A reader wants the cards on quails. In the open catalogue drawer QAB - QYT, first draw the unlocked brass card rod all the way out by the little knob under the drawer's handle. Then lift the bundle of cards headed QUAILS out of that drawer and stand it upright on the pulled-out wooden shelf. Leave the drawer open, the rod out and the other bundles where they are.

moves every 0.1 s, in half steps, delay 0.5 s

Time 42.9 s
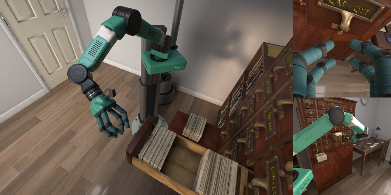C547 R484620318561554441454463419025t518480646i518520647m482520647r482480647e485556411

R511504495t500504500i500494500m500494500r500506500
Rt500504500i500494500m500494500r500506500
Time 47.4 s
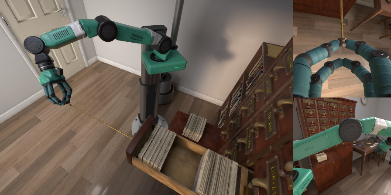C547 R411624358533577446454463419007t519490646i518512647m482505645r482495645e453570433

R499498502t500495500i500504500m500505500r500495500
Rt500484500i500515498m500517500r500483500
Rt500475500i500527498m500528501r500470501
Rt500468501i500534499m500535502r500461501
Rt500464501i500537500m500537502r500465502
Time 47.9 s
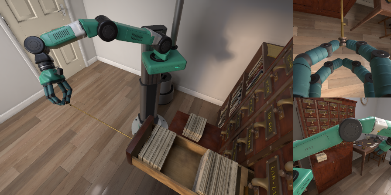C547 R410624359533577446454463419010t519488646i518515648m482507646r482493646e453570433

Rt500462500i500533501m500539501r500463501
R502500499t500482501i500508501m500513500r500489501
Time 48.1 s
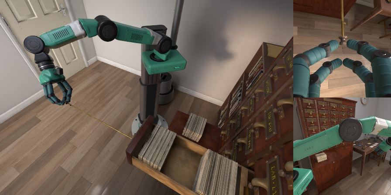C547 R410623359533577446454463419019t519483646i518518647m482512645r482489645e453570433

R511494495503496503500t500500499i500501499m500505498r500495498
R524488489506492507500t500501499i500501499m500503498r500496498
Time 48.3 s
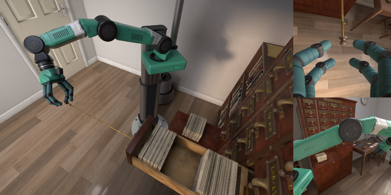C547 R410623359534577446454463419058t519464647i518537647m482531647r482467647e453570433

R543480482510486512500t500499498r500493498
R556474478513482517500t500497499
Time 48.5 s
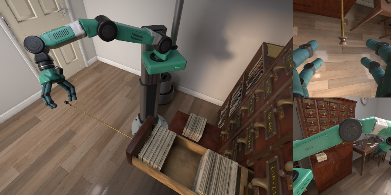C547 R410623359534577446454463419104t519440648i518560648m482555649r482445649e453570433

R569466472514478521500
R577464470515474523500
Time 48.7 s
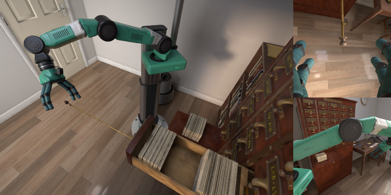C547 R411623359534577446455463419110t519434648i518560648m482559648r482441648e454569432

R580464469515472523500
R580464469513474523500
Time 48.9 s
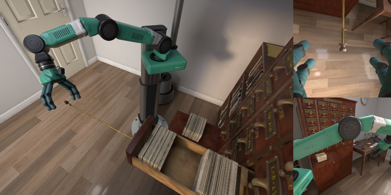C547 R415621357533580450460464415114t519434647i518564647m482563647r482436647e457566431

R582464466514474525500
R582464468512472526500
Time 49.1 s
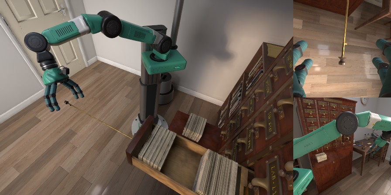C547 R422618354530585457470466411116t519434647i518566647m482565647r482435647e462561428

R584464467510472526500
R582464468508474527500
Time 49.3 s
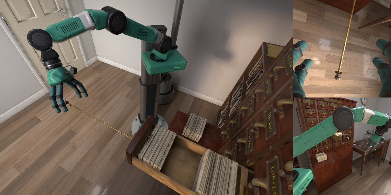C547 R430614351527590465482469407116t519434647i518566647m482565647r482435647e469556424

R584464467506474527500
R585468469505472526500
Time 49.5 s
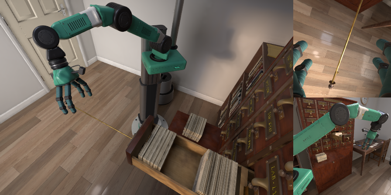C547 R438611348521593471494472404116t519434647i518566647m482565647r482434647e476551422

R587468469503472526500
R588470466502472529500
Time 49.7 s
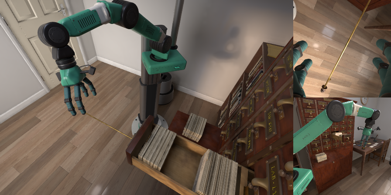C547 R447607344515596477506476403116t519434647i518566647m482565647r482434647e483548419

R586470467500472527500
R588474466498472528500
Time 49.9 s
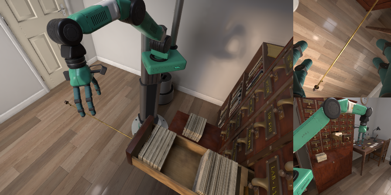C547 R456603341507598480517479404116t519434647i518566647m482565647r482434647e491544418

R587476469495472526500
R591478468493472525500
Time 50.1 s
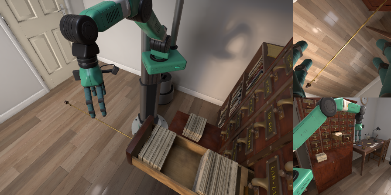C547 R465600338500598482530483406116t519434647i518566647m482565647r482434647e498541417

R589478468493472525500
R591482468491472526500
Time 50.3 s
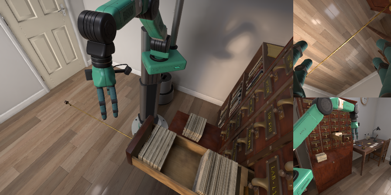C547 R474597334491598482541487410116t519434647i518566647m482565647r482434647e506539416

R591486468488472524500
R589490468485472521500
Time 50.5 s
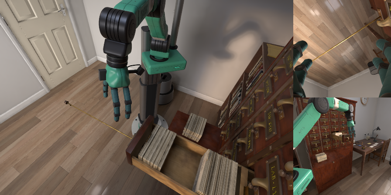C547 R483594331484596479551490415116t519434647i518566647m482565647r482434647e513536417

R591492468485472521500
R589496468485472519500
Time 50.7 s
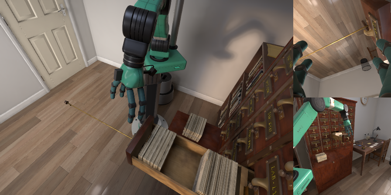C547 R492592327477594475560493420116t519434647i518566647m482565647r482434647e519534417

R581500470484474515500
R568502474485478513500
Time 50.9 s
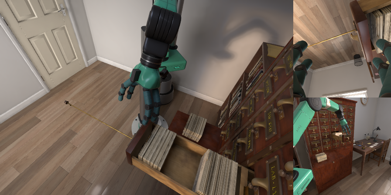C547 R501590323472591468568496427116t519434647i518566647m482565647r482434647e525533419

R551502481488484510500
R535504486491488507500
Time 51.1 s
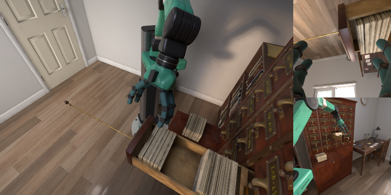C547 R510589320468586460576498435116t519434647i518566647m482565647r482434647e530531420

R519504493
hold
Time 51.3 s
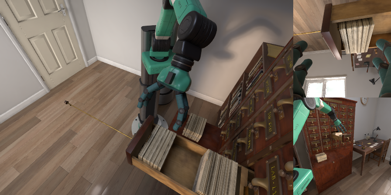C547 R519589316468582453582499443116t519434647i518566647m482565647r482434647e534531421

hold
R492508486
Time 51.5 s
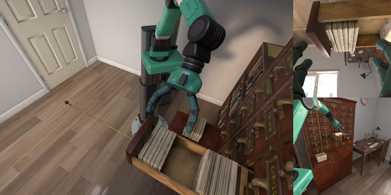C547 R525589314467578447585500448116t519434647i518566647m482565647r482434647e537531421

R483516471
R476524459
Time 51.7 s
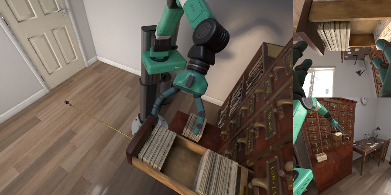C547 R528589313468577445587500450116t519434647i518566647m482565647r482434647e538530422

R475528455
R479528464
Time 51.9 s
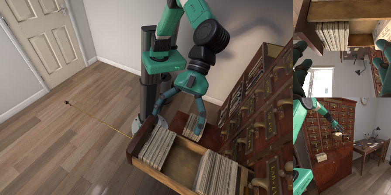C547 R528589313468577444587500450116t519434647i518566647m482565647r482434647e538530422

R486528475
R491528484
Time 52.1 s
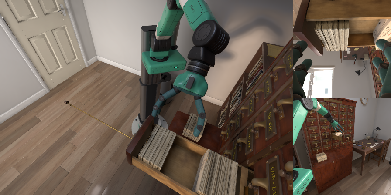C547 R526591310468577445587500450116t519434647i518566647m482565647r482434647e537532419

R492528488
R495530489
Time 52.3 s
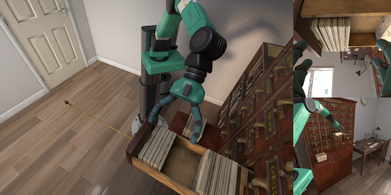C547 R523594305468577445587500450116t519434647i518566647m482565647r482434647e536536415

R495530489
R497530488
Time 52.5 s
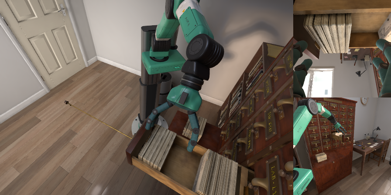C547 R522597302468577445587500450116t519434647i518566647m482565647r482434647e535539412

R499526490t500507500i500495500m500495500r500506500
R502524491t500502500i500489500m500489500r500512500
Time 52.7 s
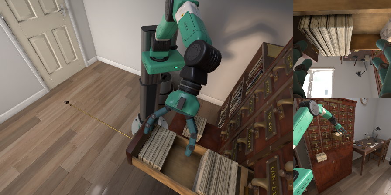C547 R521600301468577445587500450116t519434647i518566647m482565647r482434647e535540410

R502520491i500489500m500489500r500501500
R502514493i500489499m500489499r500498500
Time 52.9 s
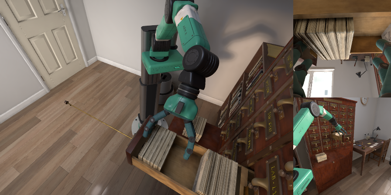C547 R520603300468577445587500450116t519434647i518566647m482565647r482434647e535542409

Ri500489500m500489500
Ri500488500m500488500
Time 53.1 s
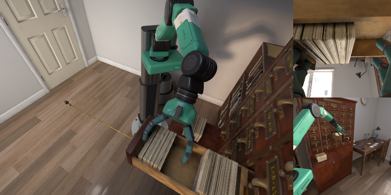C547 R520606299468577445587500450115t519434646i518565647m482565647r482435646e535543408

Ri500487500m500487500
Ri500488500m500488500
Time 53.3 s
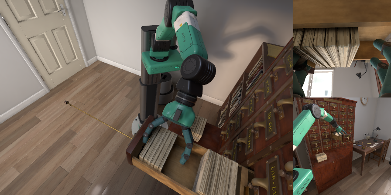C547 R520608298468577445587500450105t519436646i518557647m482557647r482439646e535544407

Ri500488500m500488500
Ri500488500m500488500
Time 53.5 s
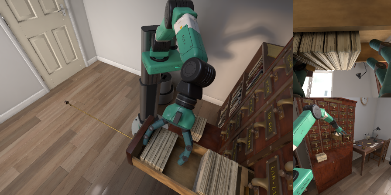C547 R520609298468577445587500450100t519435646i518551646m482551646r482436646e535545406

Ri500488500m500488500
Ri500488500m500488500
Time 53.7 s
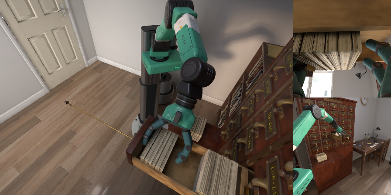C547 R520609298468577445587500450093t519435646i518544647m482543647r482436646e535545406

Ri500488500m500488500
Rt500519501i500490497m500490497r500515502
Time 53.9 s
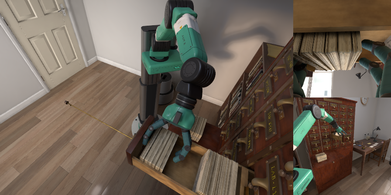C547 R520609298468577445587500450086t519435646i518537647m482537647r482436646e535545406

Rt500531500i500480492m500480492r500530502
Rt500537499i500470486m500471486r500541500
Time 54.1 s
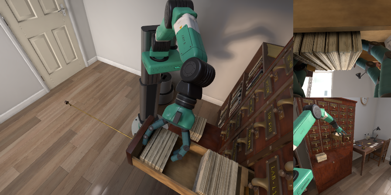C547 R520609298468577445587500450079t519435646i518530647m482530647r482436646e535545406

Rt500530499i500466484m500467484r500537499
Ri500464484m500465484
